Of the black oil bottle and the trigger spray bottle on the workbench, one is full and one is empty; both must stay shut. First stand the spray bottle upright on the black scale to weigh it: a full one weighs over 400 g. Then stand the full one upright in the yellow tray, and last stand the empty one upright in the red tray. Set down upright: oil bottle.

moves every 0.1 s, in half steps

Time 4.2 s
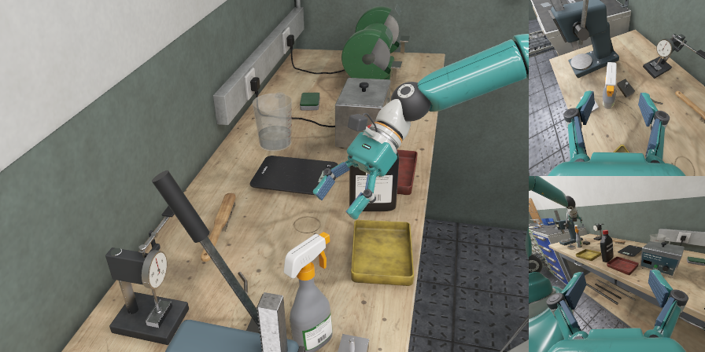C533 R672648594405507468468500595096e757599565 L519647447435556448438500578072e626594472

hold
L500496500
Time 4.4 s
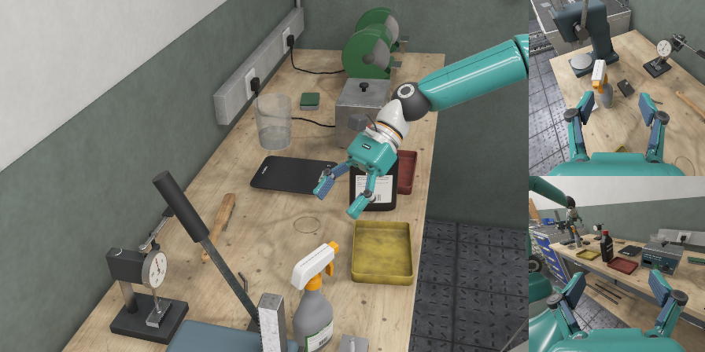C533 R672648594405507468468500595096e757599565 L519647447435555448438500578072e626594472

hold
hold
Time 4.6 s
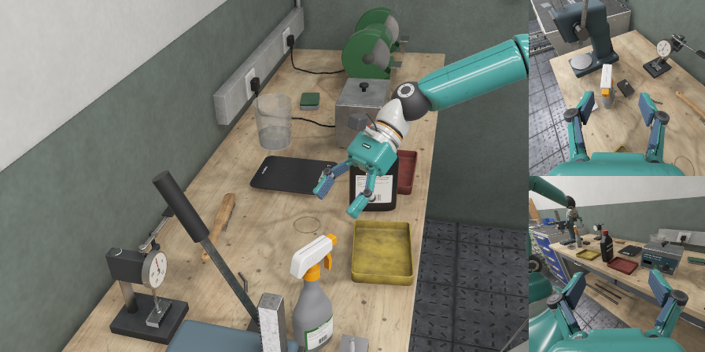C533 R672648594405507468468500595096e757599565 L519647448435555448438500578072e626594472

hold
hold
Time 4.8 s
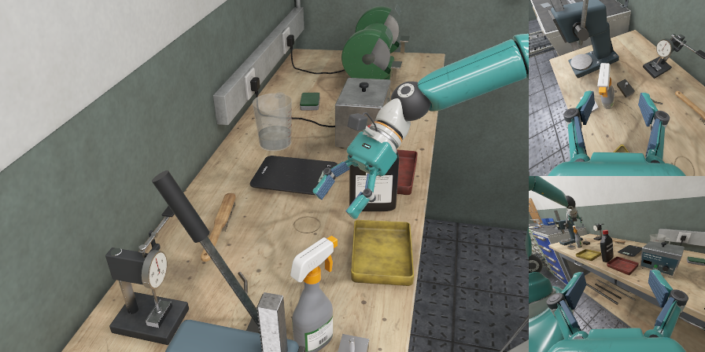C533 R672648594405507468468500595096e757599565 L519647448435555448438500578072e626594472

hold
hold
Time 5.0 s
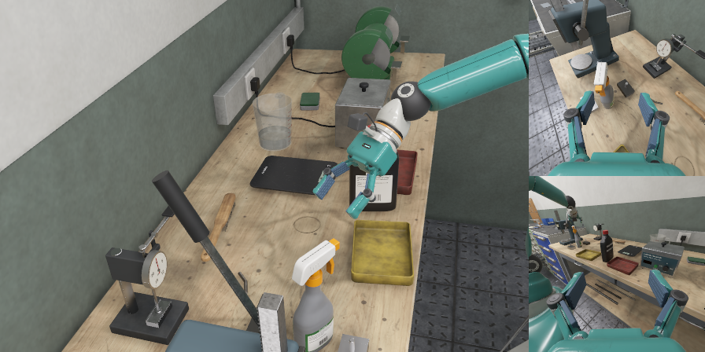C533 R672648594405507468468500595096e757599565 L519647448435555448438500578072e626594472

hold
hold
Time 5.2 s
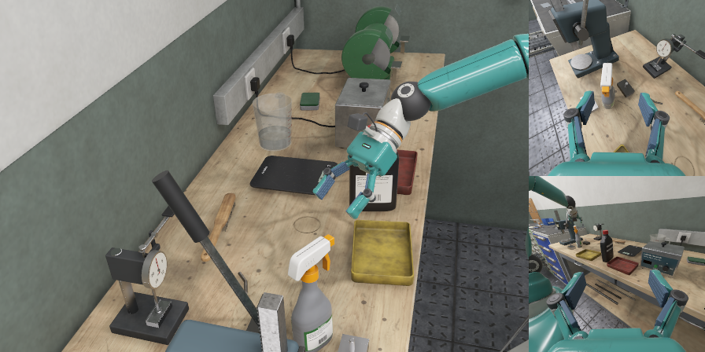C533 R672648594405507468468500595096e757599565 L519647448435555448438500578072e626594472

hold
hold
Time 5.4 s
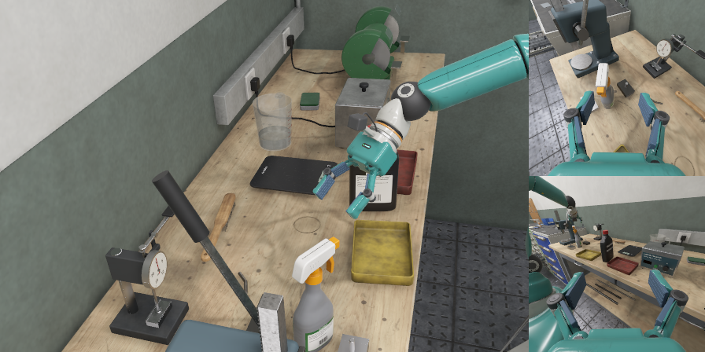C533 R672648594405507468468500595096e757599565 L519647448435555448438500578072e626594472

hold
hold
